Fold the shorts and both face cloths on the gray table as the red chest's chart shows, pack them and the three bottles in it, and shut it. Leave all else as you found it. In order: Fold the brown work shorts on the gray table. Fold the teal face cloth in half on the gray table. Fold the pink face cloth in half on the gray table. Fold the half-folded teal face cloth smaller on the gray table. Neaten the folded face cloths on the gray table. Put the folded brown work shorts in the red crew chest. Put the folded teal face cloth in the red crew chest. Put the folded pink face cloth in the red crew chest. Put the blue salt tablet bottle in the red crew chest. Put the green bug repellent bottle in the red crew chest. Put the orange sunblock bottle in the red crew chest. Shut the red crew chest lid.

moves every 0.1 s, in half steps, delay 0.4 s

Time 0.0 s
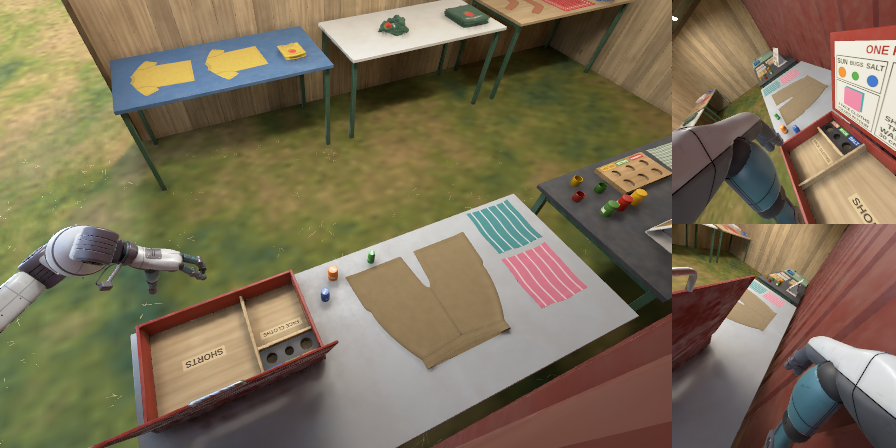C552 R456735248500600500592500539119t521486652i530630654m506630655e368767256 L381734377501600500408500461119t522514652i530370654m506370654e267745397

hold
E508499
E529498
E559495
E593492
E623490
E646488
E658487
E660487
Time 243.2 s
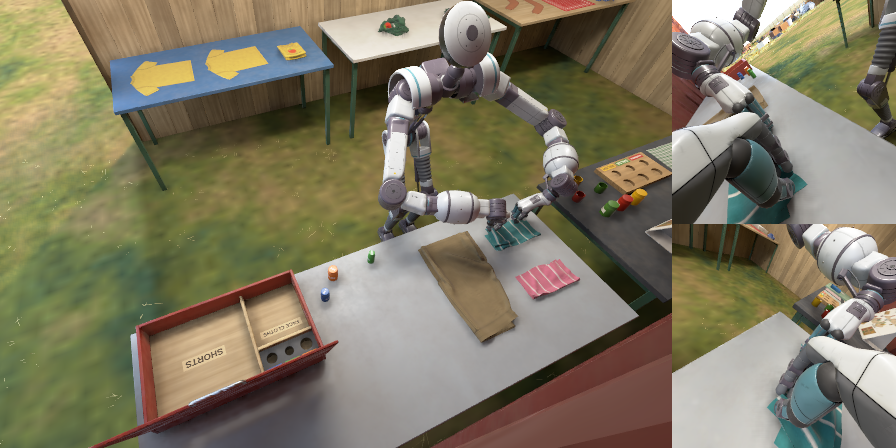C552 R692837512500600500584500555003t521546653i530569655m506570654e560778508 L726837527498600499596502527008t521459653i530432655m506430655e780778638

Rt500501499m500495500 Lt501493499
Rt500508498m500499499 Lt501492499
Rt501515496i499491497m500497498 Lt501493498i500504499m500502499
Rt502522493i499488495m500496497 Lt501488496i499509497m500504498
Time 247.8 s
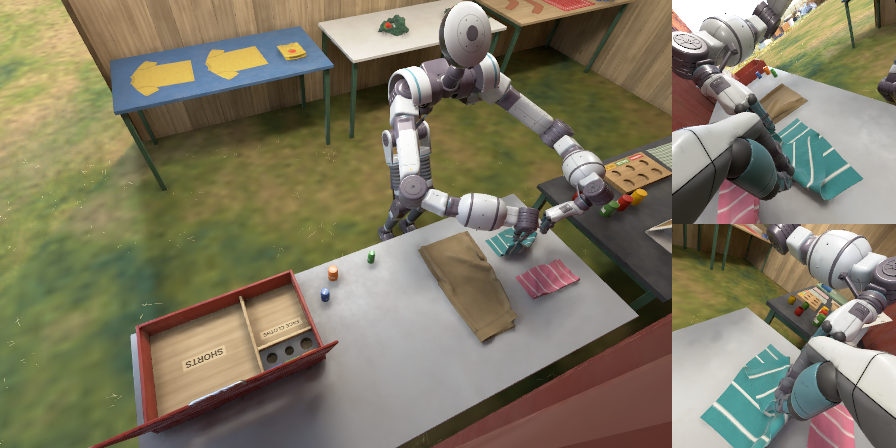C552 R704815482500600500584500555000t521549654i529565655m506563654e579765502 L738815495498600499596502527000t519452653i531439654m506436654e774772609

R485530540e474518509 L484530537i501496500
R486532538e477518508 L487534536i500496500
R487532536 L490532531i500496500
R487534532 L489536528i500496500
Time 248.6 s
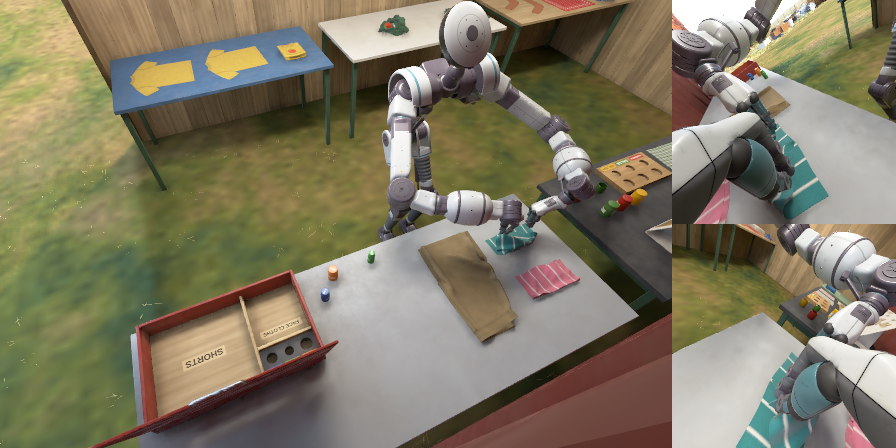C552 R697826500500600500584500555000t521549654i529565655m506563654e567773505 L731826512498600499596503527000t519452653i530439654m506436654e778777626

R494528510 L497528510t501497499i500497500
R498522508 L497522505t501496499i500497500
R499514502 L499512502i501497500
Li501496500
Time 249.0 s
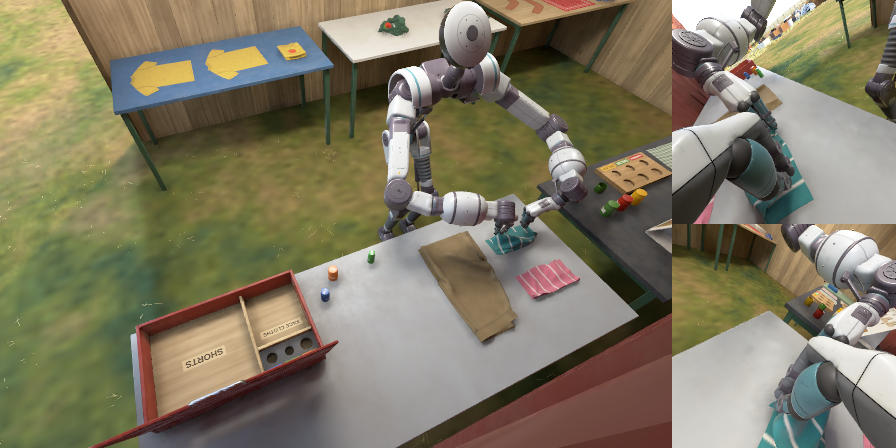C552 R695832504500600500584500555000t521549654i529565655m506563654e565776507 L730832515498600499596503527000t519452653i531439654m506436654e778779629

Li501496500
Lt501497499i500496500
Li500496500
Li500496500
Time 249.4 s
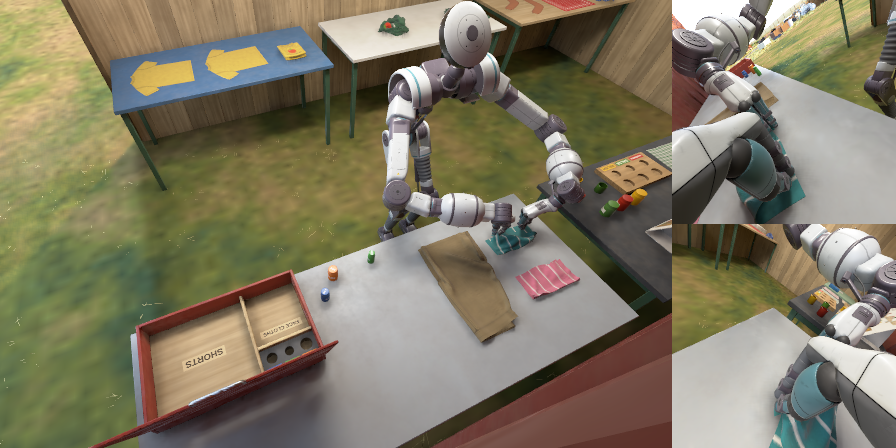C552 R695836506500600500584500555000t521549654i529565655m506563654e565778508 L729836516497600499596503527000t519451653i531439654m506436654e777780629

Li501496500
L500492500500496500500i501496500
L500482500500490500500i501496500
L503474499501484498500i500496500
L504470500501480498500i501493501
L507466499500480500500t501499499i501494500m500499499
L510462499500478500500t501500500i501494501m500498500
L516462500501478498500t501505500i501490501m500494500
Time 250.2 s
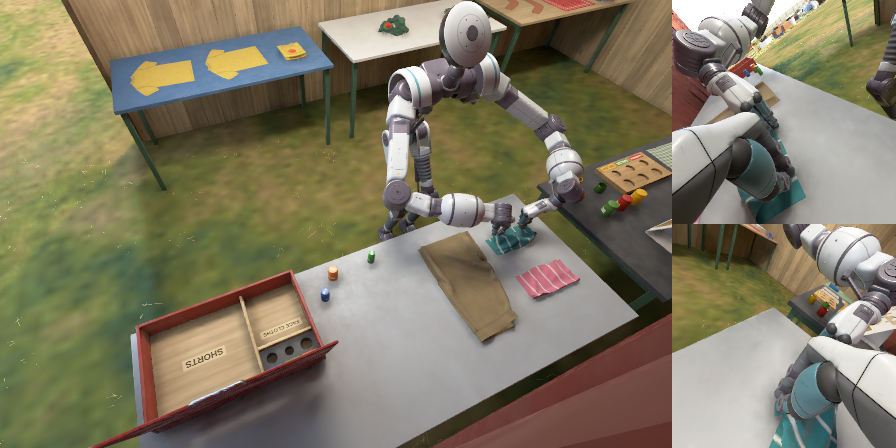C552 R695836506500600500584500555000t521549654i529565655m506563654e565778508 L729834516497600499595503530000t519451653i531439654m506436654e778779630

L519462499501478498500t501504501i499495500m500496501
L523464499500478500500t501506501i499494500m500494501
L526464499500478500500t501502500i499499499m500497500e516474521
L530466501500478500500t501504500i499496500m500495500
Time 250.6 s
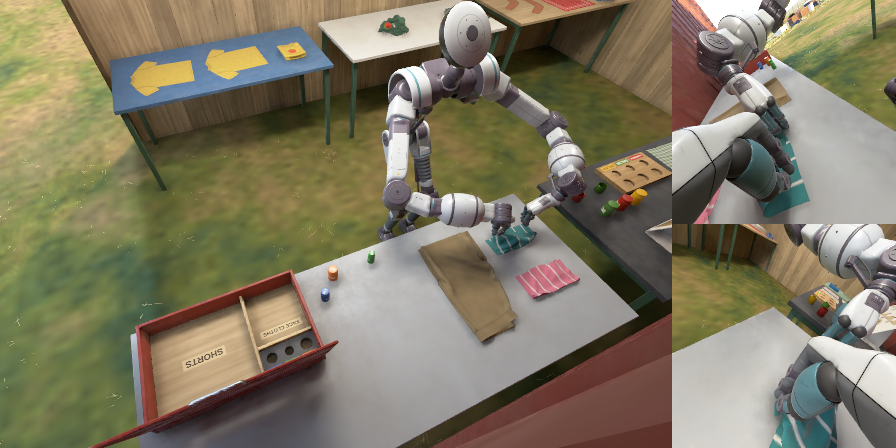C552 R695836506500600500584500555000t521549654i529565655m506563654e565778508 L731827516499600499589502546000t520451652i532434655m506435654e781775635

L532470500501478498500t500501500i499499500m500498500
L534474501501480498500t500504500i500496500m500496500
L535478499500482500500t500501501i500499500m500498500
L535482499500484500500t501504501i500496500m500495500
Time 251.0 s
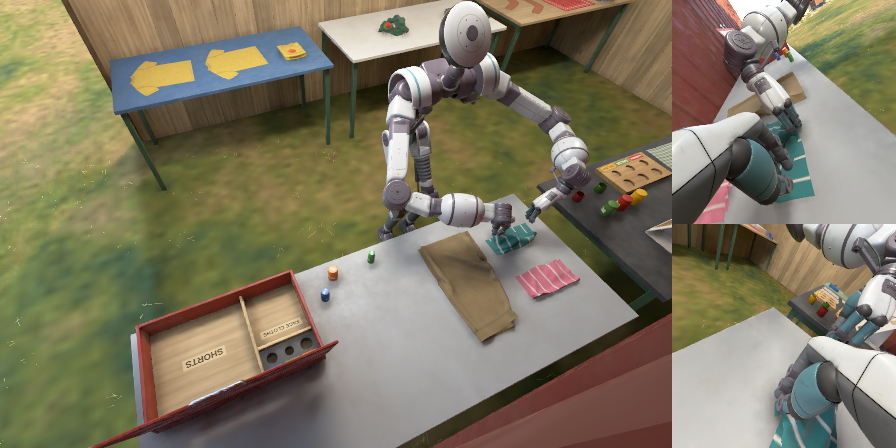C552 R695836506500600500584500555000t521549654i529565655m506563654e565778508 L736819516499600500581501559008t521456653i531428655m506429654e784771639

L531486499500488500500t501501500i500499500m500499500
L528486500500492500500t501504500i500496500m500496500
L523490499t500506500i500494500m500494500
L516494500t500510500i500491500m500490500
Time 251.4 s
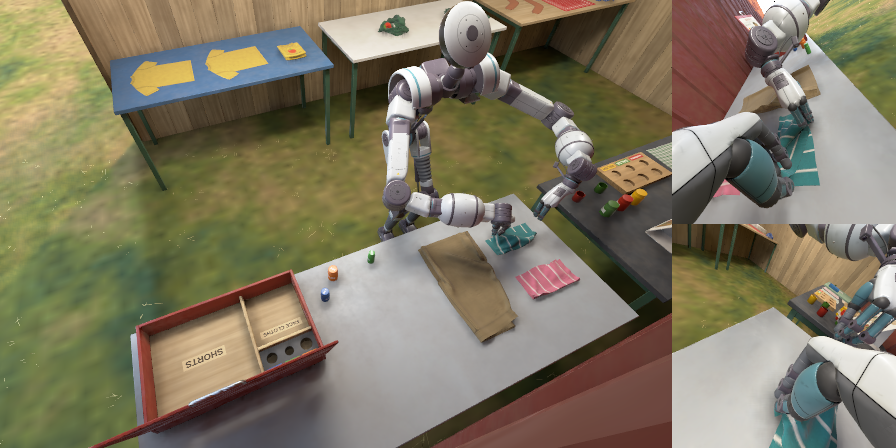C552 R695836506500600500584500555000t521549654i529565655m506563654e565778508 L742814516500600500573500569014t521459653i530425655m506425654e785768642

Lt500511500i500489500m500489500
Lt500511500i500489500m500489500
hold
hold
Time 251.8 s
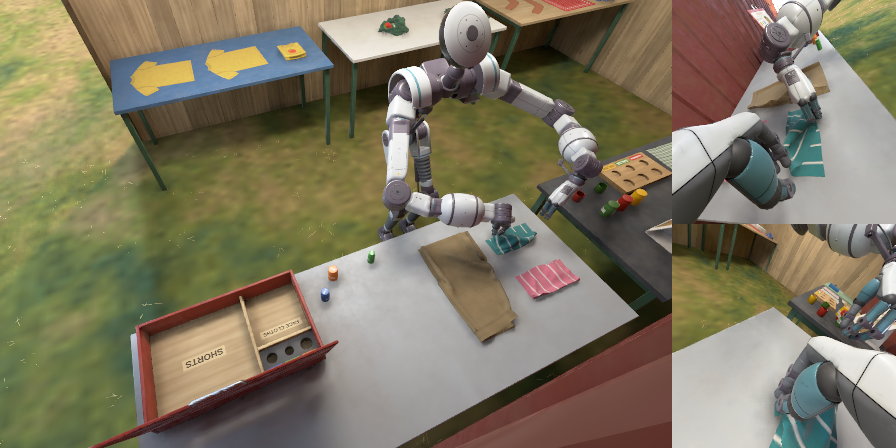C552 R695836506500600500584500555000t521549654i529565655m506563654e565778508 L748812516500600500568500573022t521463653i530421655m506421654e786766643

hold
R497498496
R496494491
R492490486
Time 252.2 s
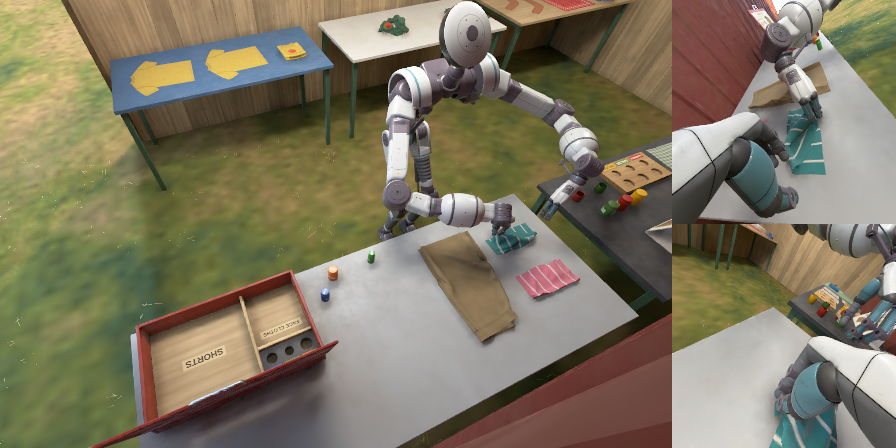C552 R695836506500600500584500555000t521549654i529565655m506563654e565778508 L749811516500600500568500573048t521476653i530407655m506407654e786766644

R489490482
R486494480
R484498479
R482500479e488490498
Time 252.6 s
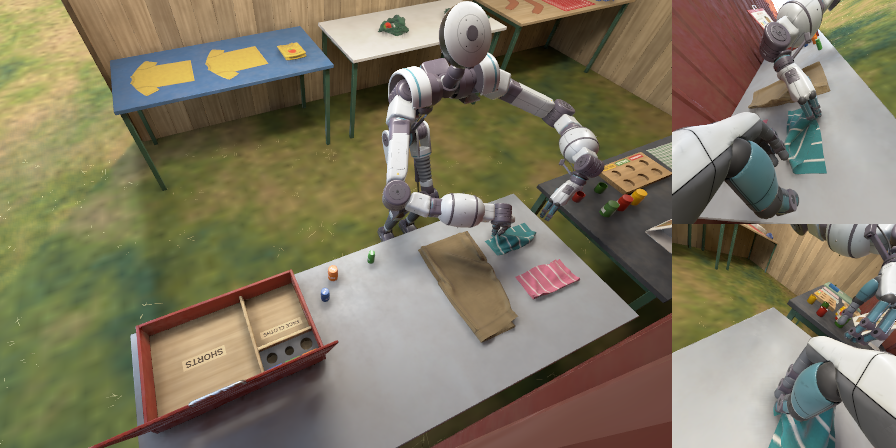C552 R694835505500600500584500555000t521549654i529565655m506563654e564777507 L749811516500600500568500573050t521477653i530407655m506407655e786766644

R484500479
R484502479
R485506482
R487506483
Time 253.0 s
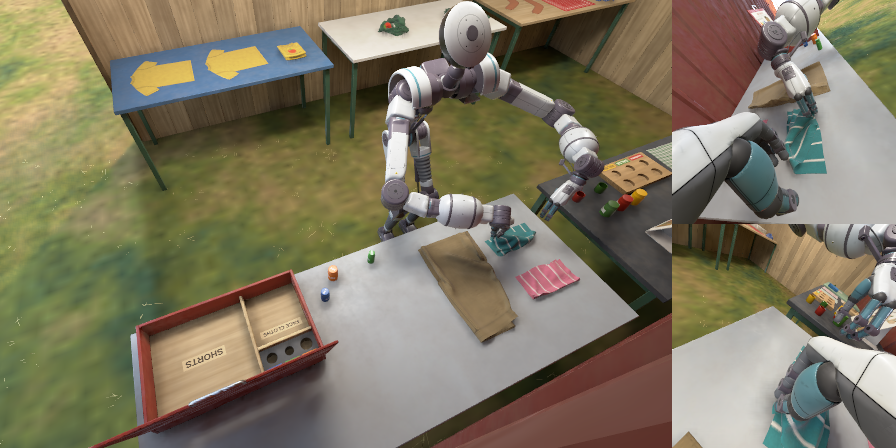C552 R691834501500600500584500555000t521549654i529565655m506563654e563776507 L749811516500600500568500573050t521477653i530407655m506407655e786766644

R491504488
R495502493t501512496i500495498m500502500
Rt500496499i500508500m500513501
R500500500t500484499i500517500m500514500
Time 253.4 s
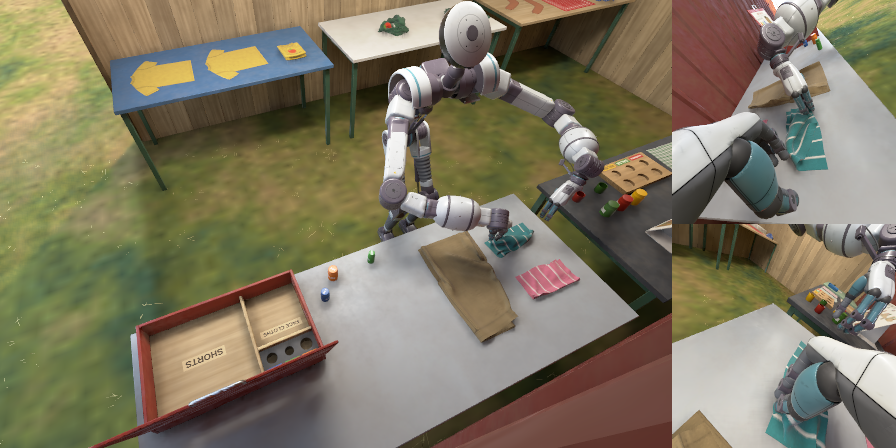C552 R688835496500600500584500555000t521549654i529565655m506563654e560775507 L748812516500600500568500573050t521477653i530407655m506407655e786766644

Rt501481499i500518498m500516500
Rt500485500i500514499m500512501
Rt500494500i500506499
Rt500499500
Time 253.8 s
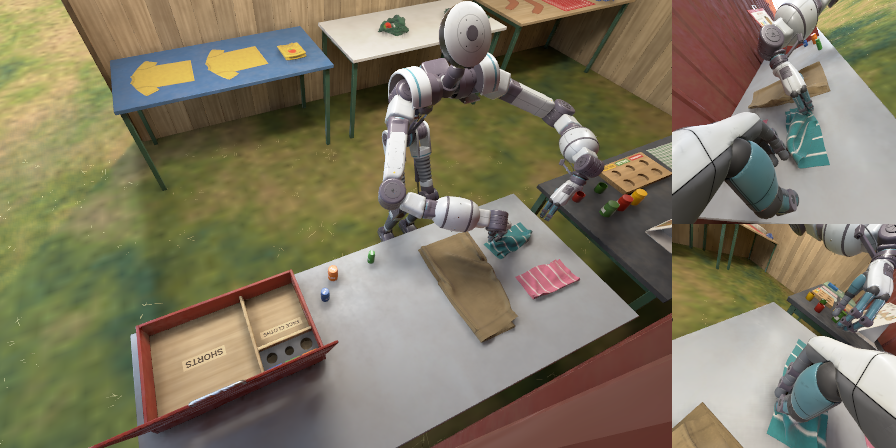C552 R687835495500600500584500555006t521545653i530571655m506573654e560775507 L749811516500600500568500573050t521477653i530407655m506407655e786766644

R500500500501500498500m500501500
R502500501504500493500
R504500500505500487500
R504500500507500483500
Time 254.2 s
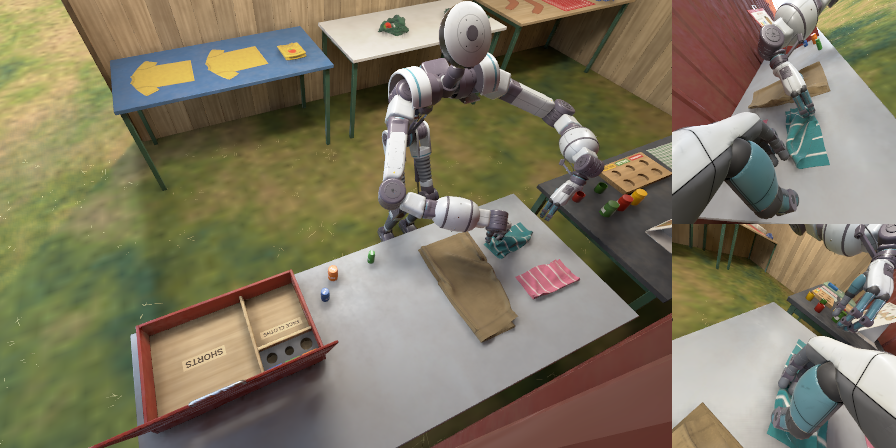C552 R687835495500600500584500555033t521531653i530585654m506584655e560775507 L749811516500600500568500573050t521477653i530407655m506407655e786766644

R504500500507500483500
R507500499506500485500
R508502502503500490500
L500500500
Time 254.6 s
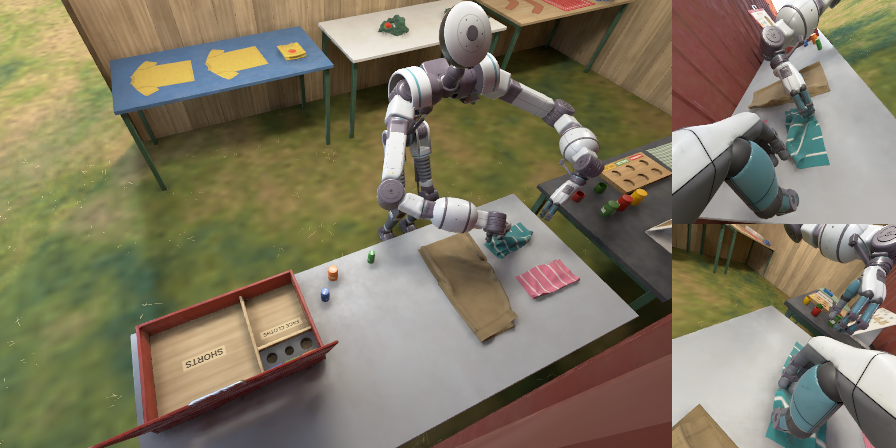C552 R688835496506600502583494555033t522531653i530585654m506584655e558777508 L749811516500600500568500573050t521477653i530407655m506407655e786766644

R502500501501500498500
hold
hold
hold
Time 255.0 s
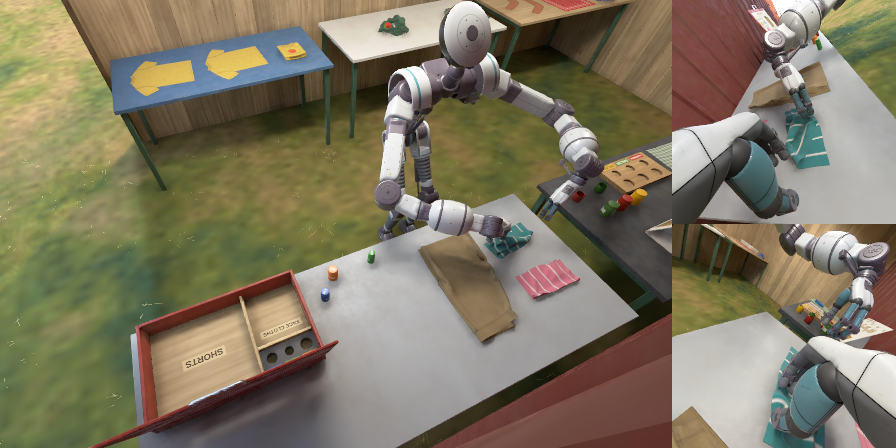C552 R690835496515599506583484554033t522531653i530585654m506584655e556781511 L749811516500600500568500573050t521477653i530407655m506407655e786766644

R500502500
R502506501
R502508501
R502508501
Rt500502500m500499500
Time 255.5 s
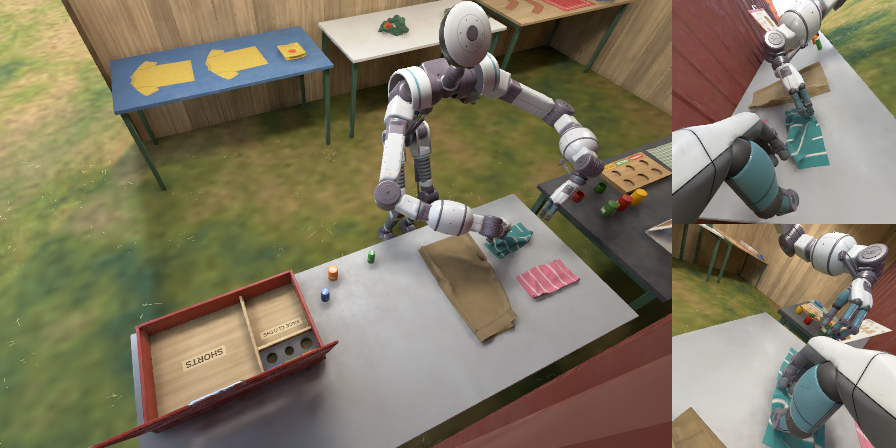C552 R690835496515599506582484554033t522531653i530585654m506584655e556781511 L748811516500600500568500573050t521477653i530407655m506407655e786766644

Rt500506499i500497500m500498499
R499506502t500507499i500496499m500497499
hold
R502504501t500502500i500499500
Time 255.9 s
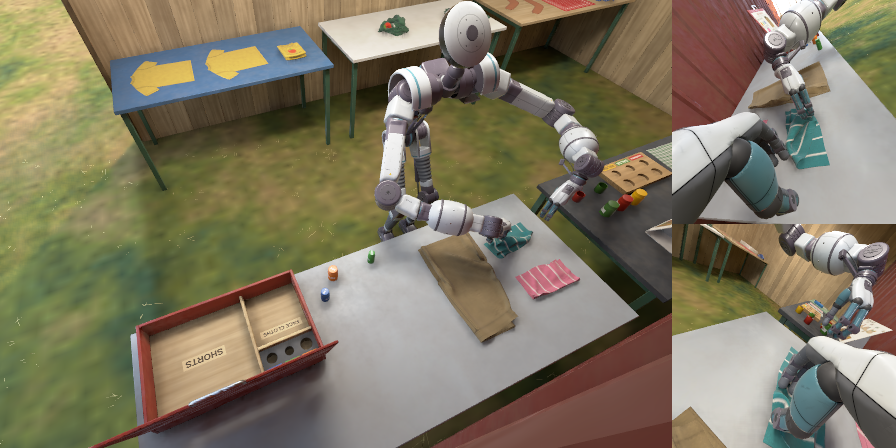C552 R690836496515599506583484554033t522532653i530585654m506584655e557781511 L748811517500600500568500573050t521477653i530407655m506407655e786766644

R502504501t500499500
Rt500498501i500501501
hold
Rt500497501i500501500
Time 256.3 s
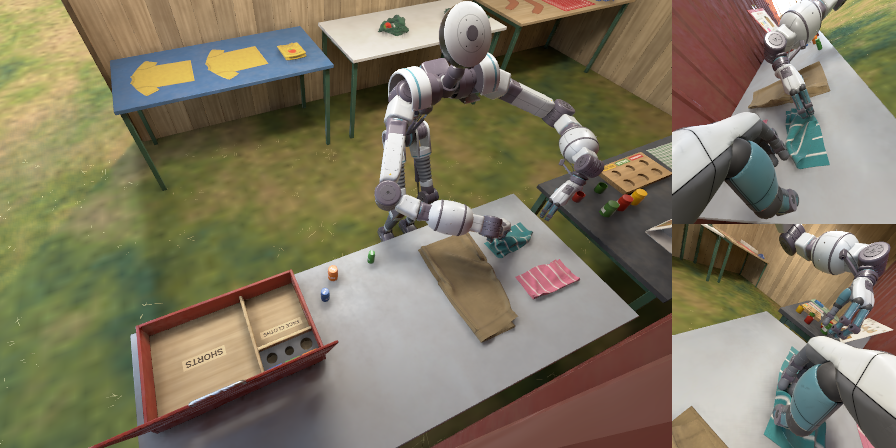C552 R690836496515599506582484554024t522538652i530581654m506582654e556781511 L748811516500600500568500573050t521477653i530407655m506407655e786766644

Rm500499501
hold
R500500500m500501500 L498502499500492500500
R500494500t500496501i500501501m500502500 L496502500501484498500
R498488499500504500500t500494501i500503501m500505500 L495502502500480500500
R498484499500508500500t500496500i500501500m500503500 L493500501500478500500
R498482499500516500500t500496500i500503500m500503500 L493502501500476500500
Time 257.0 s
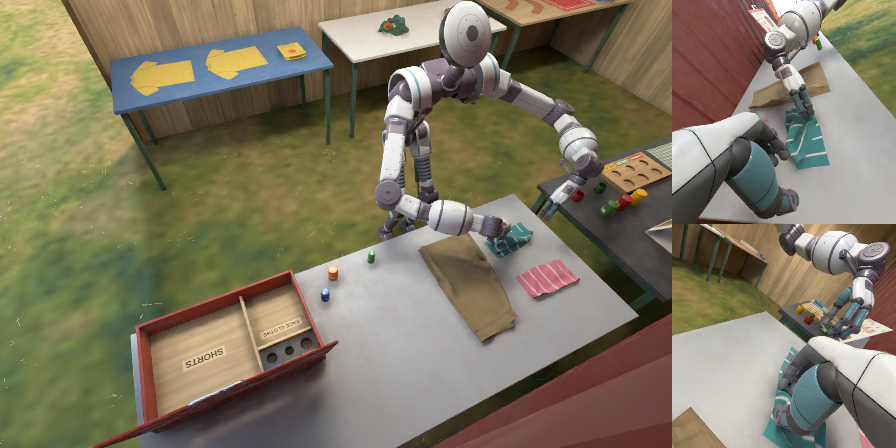C552 R690836496515599506582484554024t521537652i530583654m506581655e556781511 L748811516500600500568500573050t521477653i530407655m506407655e786766644

R498480499501524503500t500499500i500501500m500501500 L493504501498474499500
R497478496501528503500t500498500i500502500m500502500 L495504502498474499500
R497478496501530503500 L492504502500472500500
R496478495501532503500t500498500i500502500m500502500 L490504501500472500500
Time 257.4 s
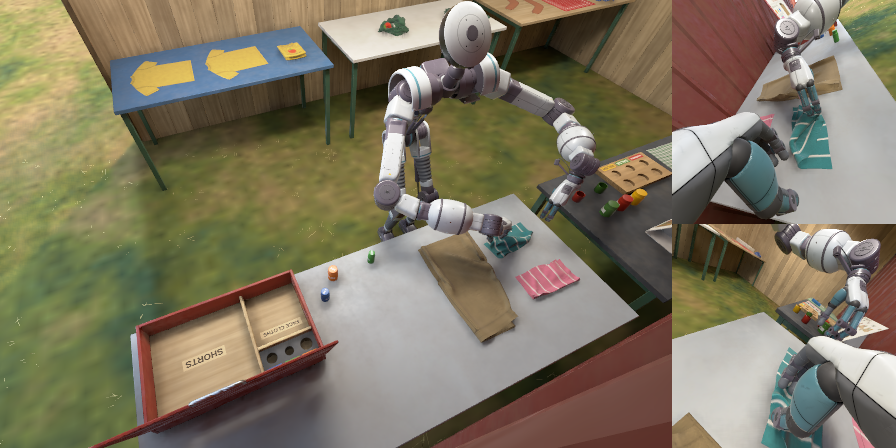C552 R690833496515599506584484551033t521532653i530584655m506585654e555781511 L747812516500600500557500582050t521477653i530407655m506407655e786766646

R494478494501534503500e471480498 L491504500500472500500
R495478493501536503500t500498500i500502500m500502500e474478497 L490504501500472500500
R492478491503538504500m500501500 L490504501500470500500
R492478491503538504500t500498500m500501500 L488506500498470499500
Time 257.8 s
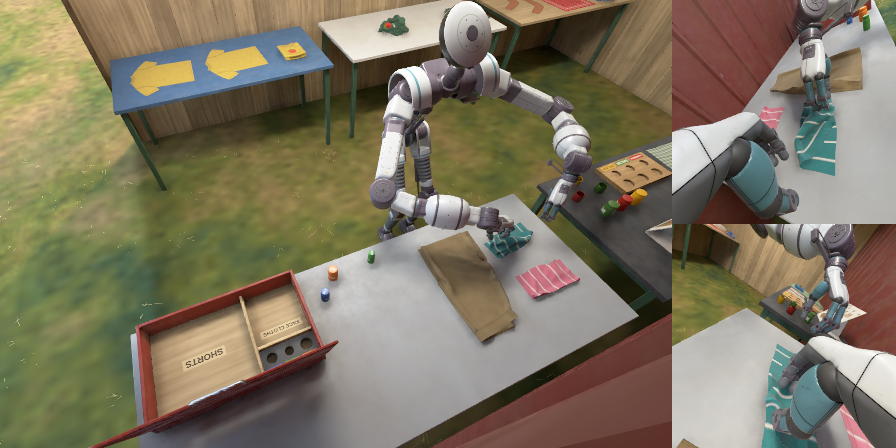C552 R689829495513599503594486530037t521529653i530587655m506587654e549778511 L746813517500600500537500593050t521477653i530407655m506407655e787766649

R489480487501538503500i500501500m500501500 L489504499499470497500i500501500m500501500e498504499
R487480486500538504500t501498500i500501500 L490504501501472498500
R487482486502540505500i500501500m500501500 L490504501500472500500
R488486484502540505500i500502500m500501500 L490506501500472500500
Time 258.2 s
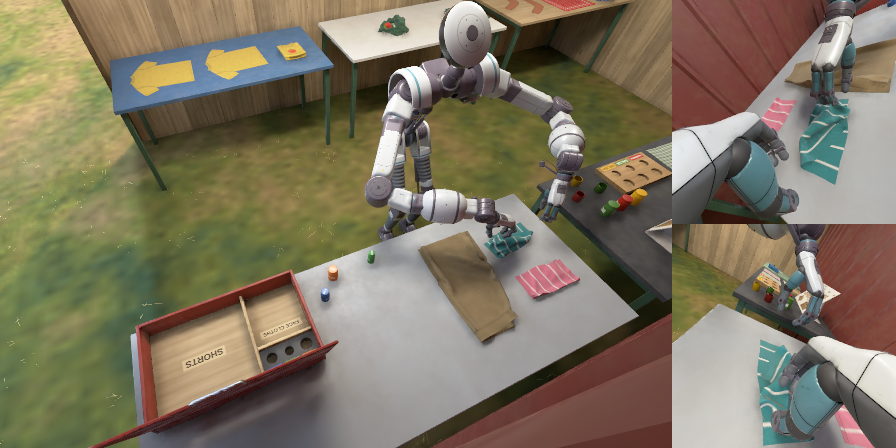C552 R688825493511599502599488508040t521528653i530588655m506589654e545775510 L744813517500600500520500598050t521477653i530407655m506407655e786767650

R487488483500540504500t500499500m500502500 L490506501500472500500
R485488482500538504500t500499500 L490504501501474498500
R485490482501538503500t500498500i500501500 L490504501501474498500t500499500
R487490483501538503500i500501500m500501500e503504499 L491504500501476498500
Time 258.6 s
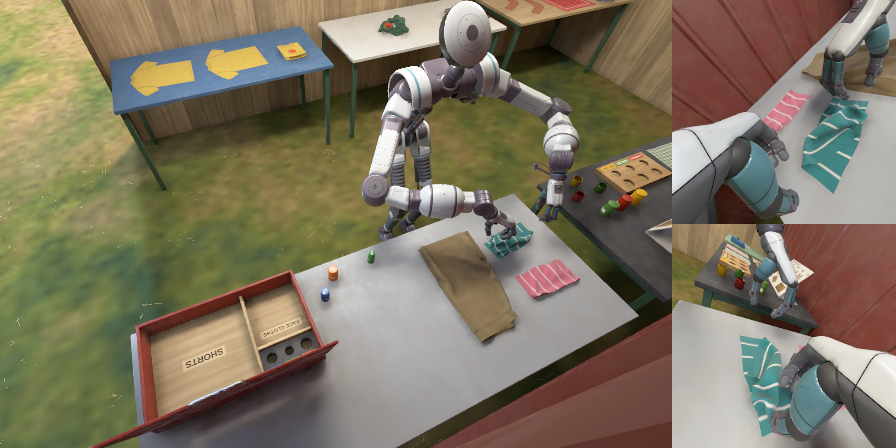C552 R685820490508600500597492477043t522526653i530590655m506590654e542774511 L742814517500600500497500600049t521477653i530408655m506408654e785769649

R486494485500536504500 L491506500500478500500
R488496484502536505500 L493504501500480500500
R490494485502534505500 L493500501498482499500
R489496487500532504500 L493502501501488498500
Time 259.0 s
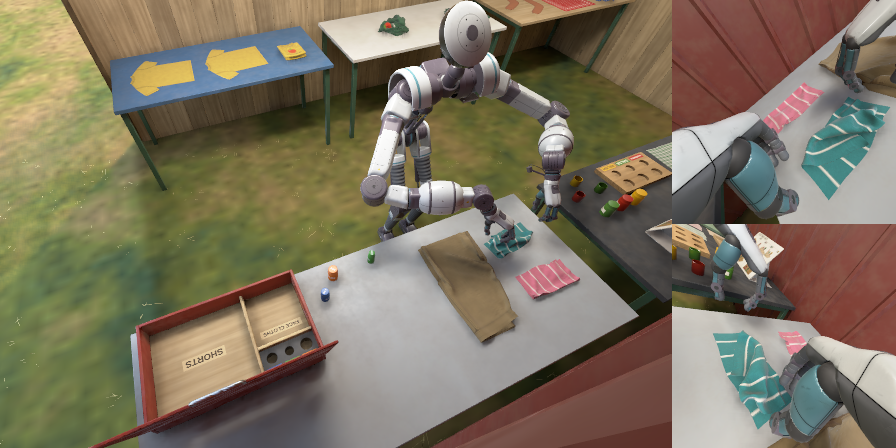C552 R682818486506600499587494451047t521525653i530591655m506591655e541775512 L740815517500600501478499598049t521477653i530408655m506408654e784773647

R488498489500530504500 L493504501
R490500490500528504500 L494504499
R494498490500526504500 L495504502
R497498494501516503500
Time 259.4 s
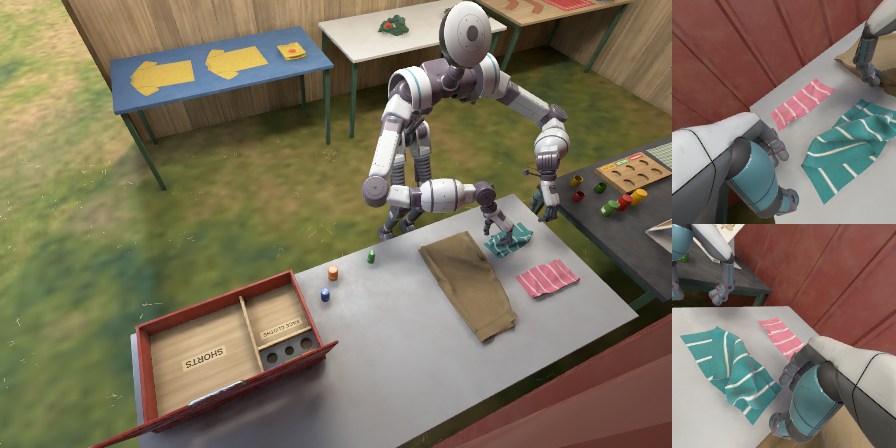C552 R679817483503600499573498432047t521524653i530592655m506592655e543777512 L738816517500600500466500594048t521476653i530408655m506408654e782776645

hold
hold
hold
R507502504t500499500
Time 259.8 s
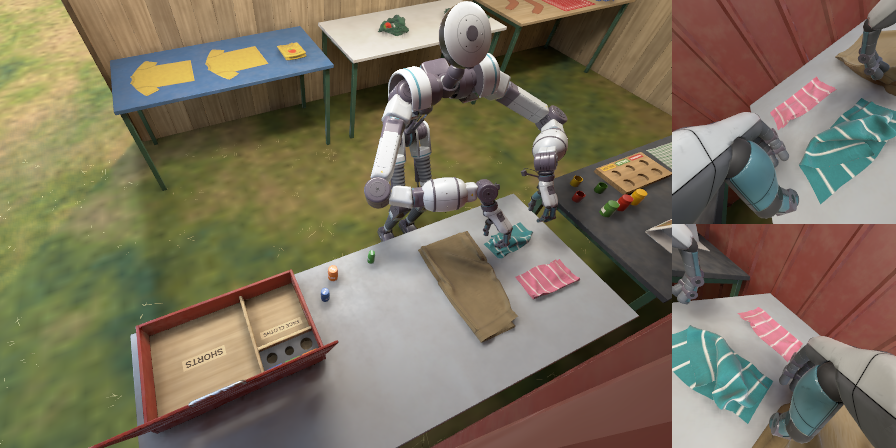C552 R678817481500600500560500420047t521524653i530592655m506592655e546778512 L737816517500600501466499594048t521476653i530408655m506408654e782776644

R517502507e515496494
R526502510500498500500
R531502510i500501500m500501500
R536508513500496500500
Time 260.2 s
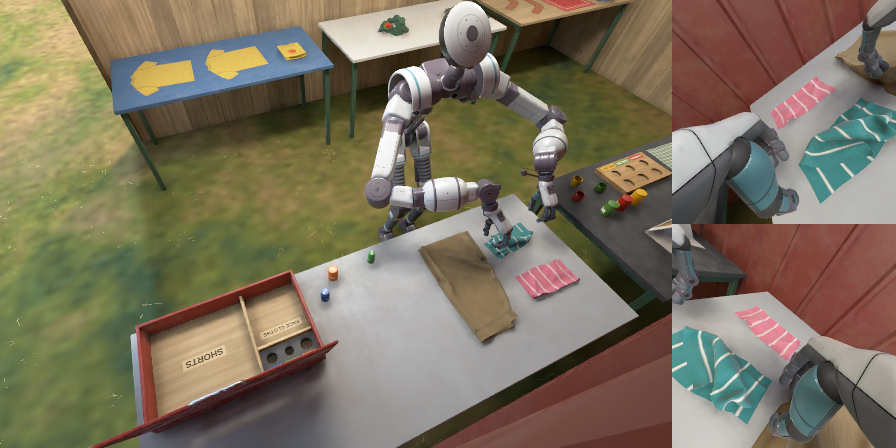C552 R678817482500600500560500420047t521524653i530592655m506592655e546778512 L737816517500600501466499594048t521476653i530408655m506408654e782776644

R540510515
R542514515
R541522516500498500500
R536530513
